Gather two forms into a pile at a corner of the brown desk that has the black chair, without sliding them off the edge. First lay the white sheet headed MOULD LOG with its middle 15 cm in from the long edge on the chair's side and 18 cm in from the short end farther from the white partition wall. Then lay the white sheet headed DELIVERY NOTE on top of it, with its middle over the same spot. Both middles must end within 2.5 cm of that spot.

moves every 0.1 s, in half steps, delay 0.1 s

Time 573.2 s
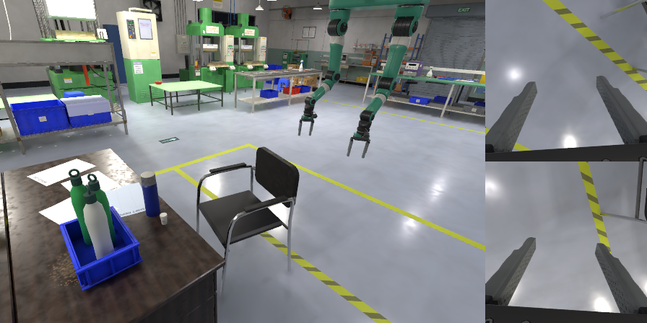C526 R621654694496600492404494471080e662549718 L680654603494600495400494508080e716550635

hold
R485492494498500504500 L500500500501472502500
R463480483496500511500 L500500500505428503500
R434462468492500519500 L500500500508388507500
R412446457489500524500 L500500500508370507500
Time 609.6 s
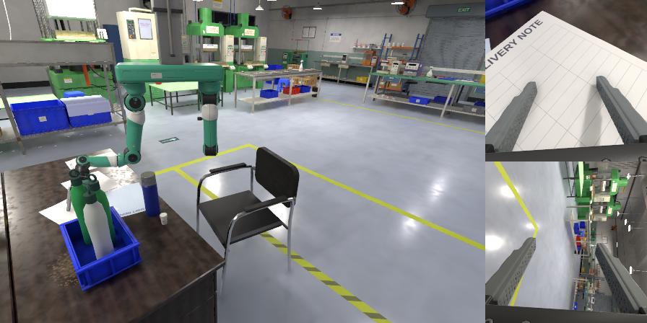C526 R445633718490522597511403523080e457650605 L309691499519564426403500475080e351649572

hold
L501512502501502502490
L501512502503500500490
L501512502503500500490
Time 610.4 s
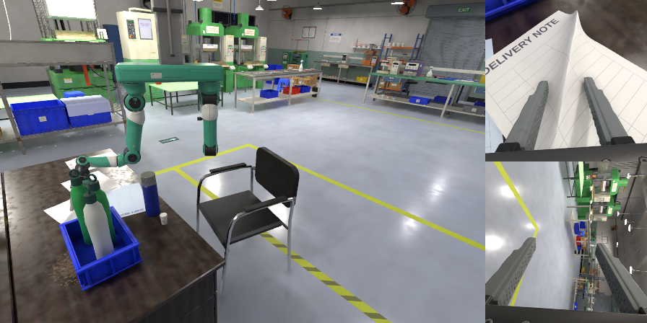C526 R445633718490522597511403523080e457650605 L309691499519564425403500475046e351649572

L502508503503500500490
L502508503503500500490
L502508503503500500490
L502510503503502500490
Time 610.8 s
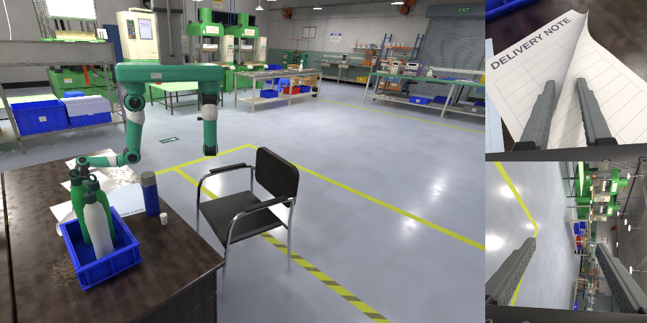C526 R445633718490522597511403523080e457650605 L309691499519564425403500475027e351649572

L502510503503502500490
L503512500503500500491
L504512502503500500491
L501512502503500500494
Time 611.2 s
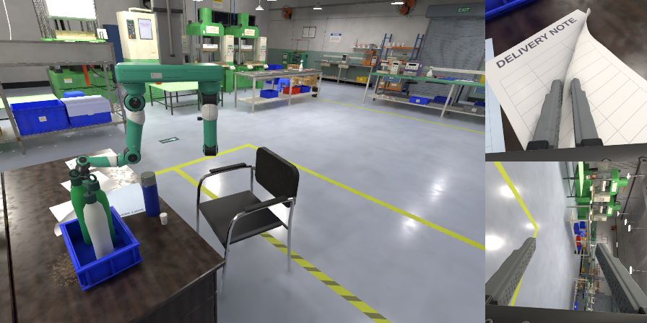C526 R445633718490522597511403523080e457650605 L309691499519563425403500475011e351649572

L502512503503500500495
L505500503503500500500
L507478502
L506446501
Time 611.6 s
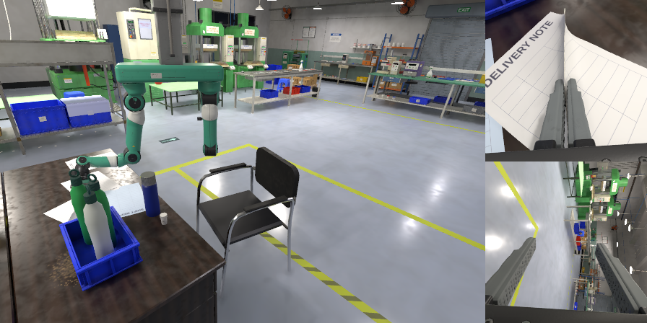C526 R445633718490522597511403523080e457650605 L309691499519564425403500476002e351649572

L502408499
L499386498
L500378500
L497376502
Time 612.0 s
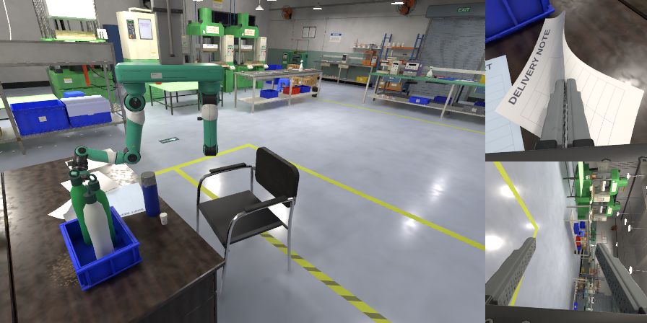C526 R445633718490521597511403523080e457650605 L309673499518565426403500476002e349649571

L488376507500502500500
L474390518499508498500
L458414528499514498500
L460446530499516498500
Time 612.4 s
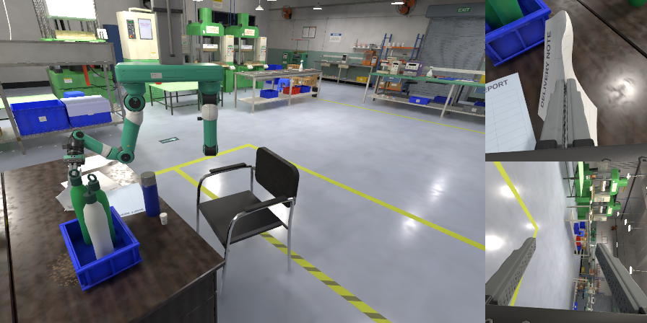C526 R445633718490522597511403523080e457650605 L306654502515564425402500481002e341646568

L472474520
L489492509
hold
hold
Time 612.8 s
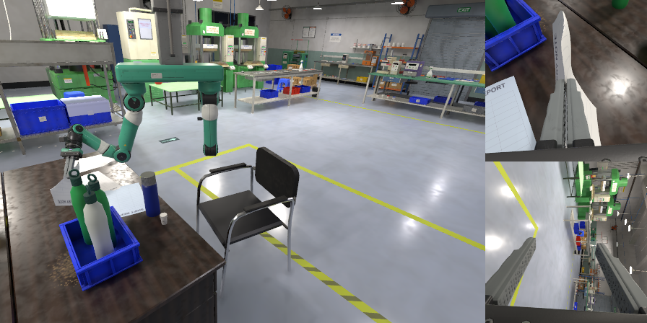C526 R445633718490522597511403523080e457650605 L302650504512564424401500485002e339646569

hold
hold
hold
hold
